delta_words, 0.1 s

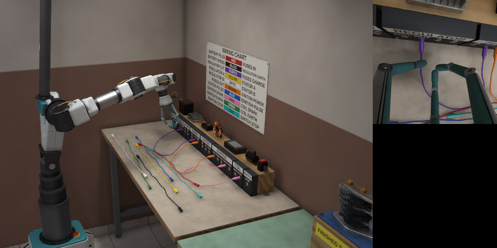R -75 905 2436, 29 96 -4, -2 -3 -100, 16, tips 0 -27 199, 6 5 200, -8 4 200. Base. Camera 997, 0 34 94, 100 0 0

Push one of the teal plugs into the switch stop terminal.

R right 3 up 9 near 76 cw 9 tipright 1 open 1i501499500m500500500 B500500500
